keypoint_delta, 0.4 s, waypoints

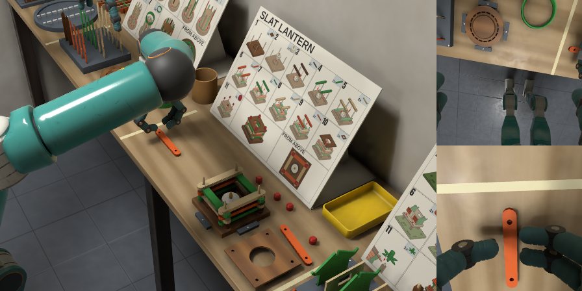R -142 923 1177, 1 100 0, 84 0 54, 18, tips 0 -18 130, 12 17 131, -12 17 131. L -284 690 1327, 0 100 0, 63 0 -77, 126, tips 0 75 145, 12 -74 147, -12 -74 147. Base. Camera 953, 0 64 77, 100 0 0

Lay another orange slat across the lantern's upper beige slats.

R501526500500500501500501500t500500500i500500500m500500500 L500500500
